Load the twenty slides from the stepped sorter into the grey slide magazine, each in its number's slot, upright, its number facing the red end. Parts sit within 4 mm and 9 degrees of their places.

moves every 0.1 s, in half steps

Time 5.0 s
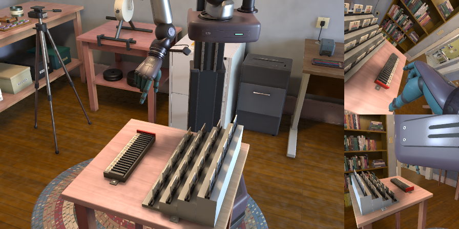C530 R484633515488599497462493408072t515488623i515606624m506543575r490540566l479539560e479502567

R566488493505496483500e488500545
R557488494504494484500e491500537
R545488495503496488500e494498530
R532492496501496492500e498498521
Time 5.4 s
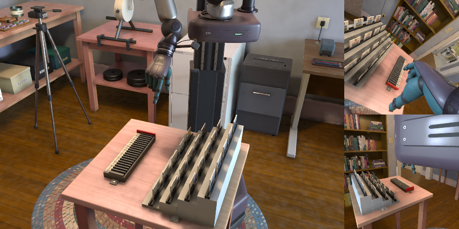C530 R494631514498600500465499406072t515488623i515606624m506543575r490540566l479539560e476503573

R516496498500498496500e501496513
hold
hold
R502502501
hold
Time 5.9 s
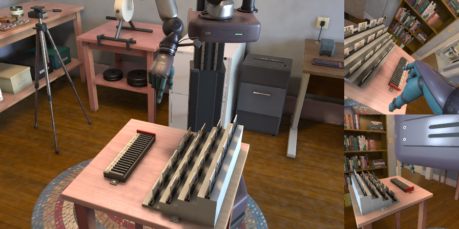C530 R496631514500600500465500406072t515488623i515606624m506543575r490540566l479539560e476503574

hold
hold
hold
R503502503
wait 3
R513508495t500504501i500496501
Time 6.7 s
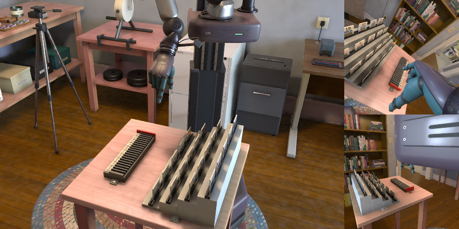C530 R497631514500600500465500406072t515488623i515606624m506543575r490540566l479539560e476503574

R527514488t500512501i500489501
R538520482t500512501i500487501
R541522480t500513500i500487500
R545526480t500512500i500487500
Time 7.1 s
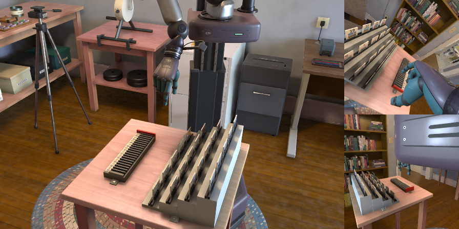C530 R502633511500600500465500406051t515501624i516591625m506543575r490540566l479539560e475507568

R549530477t500512500i500494500
R552536474t500506500i500494500
R552540474t500504500i500496500e494552439
R549542477t500507500i500491500m500500499r500500499l500500499
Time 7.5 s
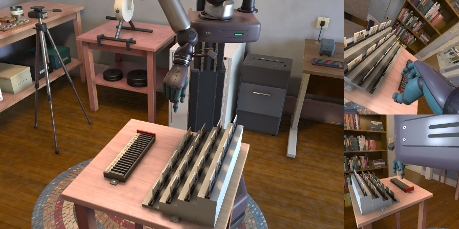C530 R510639507500600500465500406036t515511624i516582625m506543575r490540566l479539560e474515557

R543542481t500502500i500498500r500500499
R534540486t500508499i500491499m500500499r500500499
R526540489t500498500i500503500m500500501r500500501
R518538493m500500501r500500501
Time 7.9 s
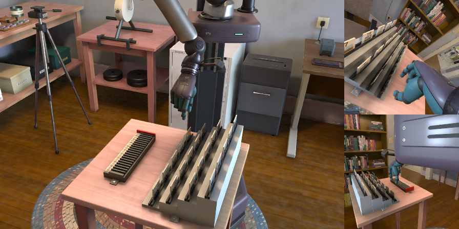C530 R517646504500600500465500406027t515518624i516575625m506543574r490540566l479539559e474525548

R515536495
R510530498
R506526501
R502522501
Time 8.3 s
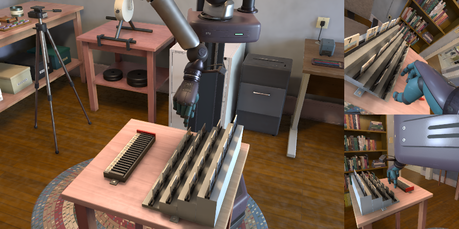C530 R519651503500600500465500406033t515514624i516580625m506543575r490540566l479539559e473531544

R499518502
R501514503
hold
hold
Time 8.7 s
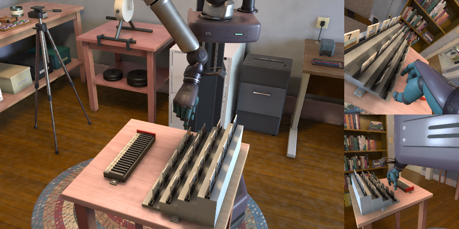C530 R518654503500600500465500406033t515514624i516580625m506543575r490540566l479539559e473534544

hold
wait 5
R502512501e494510504
R503526499
R503542499
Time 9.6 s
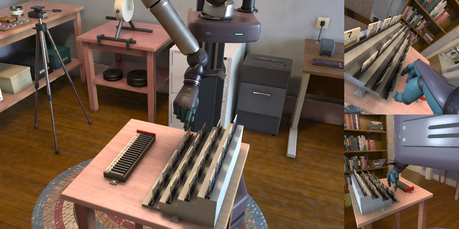C530 R519656503500600500465500406033t515514624i516580625m506543575r490540566l479539559e472536544

R502548501
R502542501
R501532503t500506500i500495500
hold
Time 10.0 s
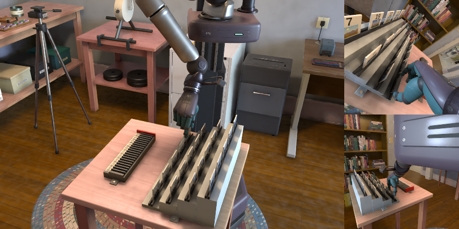C530 R519663503500600500465500406030t515516624i515578625m506543575r490540566l479539559e472543542

hold
Rt500502500i500498500m500500499
Rt500506499i500493499m500500497r500500497l500500498
hold
Rt500507499m500500497r500500497l500500497
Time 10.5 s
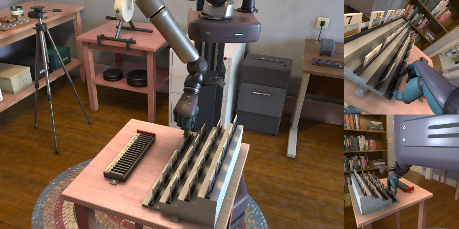C530 R519663503500600500465500406029t515517624i515577625m506543572r490540564l479539558e472544542

Rm500500497r500500497
R500498500m500500497r500500497l501501498
R497488501500502500500m500500497r500500497l501501498
R492476499500508500500
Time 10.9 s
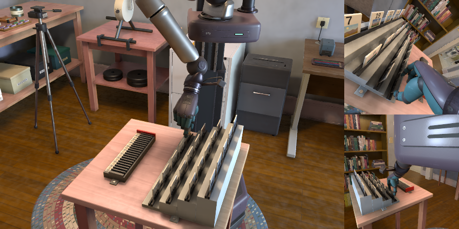C530 R519662502500600500465500406028t515517624i515577625m506543569r490540561l479540555e472543542

R475458494500526500500m500500497r500501498l500501498e500458515
R454446485498546499500
R431444477500568500500
R412452471500584500500m500501499r499501499e506454511
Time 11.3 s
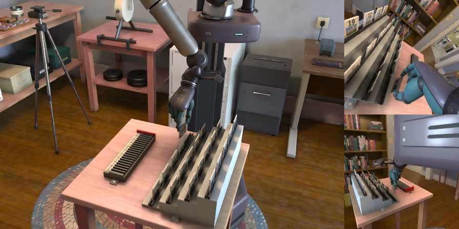C530 R512654500500600500444500417028t515517624i515577625m506543566r490541559l479541553e472536544

R401468467500596500500e505476504
R395484466500604500500e500498500
R395496466500604500500e501514492
R399500468502602501500e500522489
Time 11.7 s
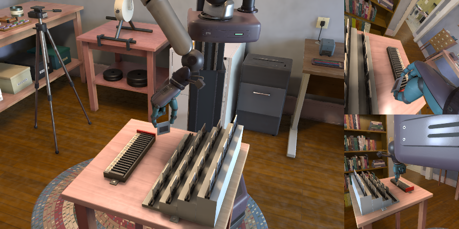C530 R494650494501600499407500463029t515517624i515577625m506544565r490541558l478541553e472534545

R408502472502594501500e501526487
R417502476502584501500e501528487
R431504479500570500500e500530489
R444510483500556500500
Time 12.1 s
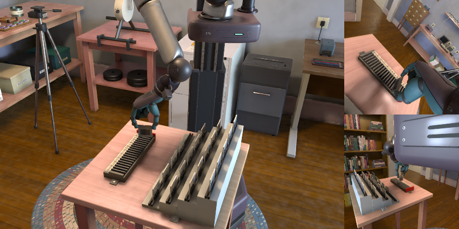C530 R479650489501600500401500514029t515517624i515577625m506544565r490541558l478541553e472540543

R460522487500542500500
R473536493499528502500
R486538496
R496534500
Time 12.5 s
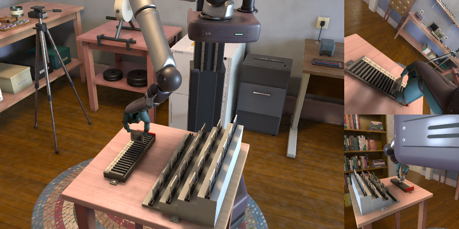C530 R473655487500600500406500534029t515517624i515577625m506544565r490541558l478541553e472546540

R499522502
R501510503500500500500
hold
hold
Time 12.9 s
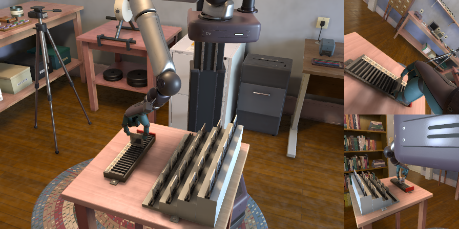C530 R473657487500600500406500534029t515517624i515577625m506544565r490541558l478541553e473547539

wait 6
R500502500t500510499i502490499r500501499l500500499
R501502498t500511499i502489499m500500499r500501498
R501504498i501489499m500501498
R501508498l500500499
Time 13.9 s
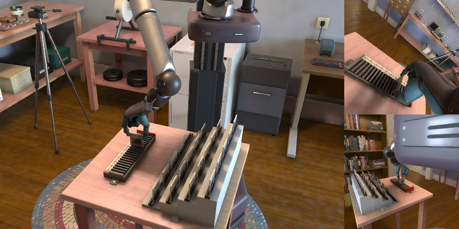C530 R472658486500600500406500534029t514517625i516577625m506545564r490542557l478541552e473548539

R502512501t501511498r500501499
R501514503
R501514503
R501514503
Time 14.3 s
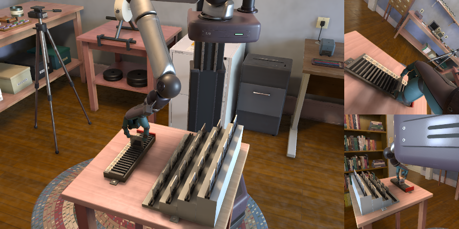C530 R472660486500600500406500534029t514518624i515577625m506545563r490543556l478541551e473549539

R502516501
R502516501
R500516500
R501514503
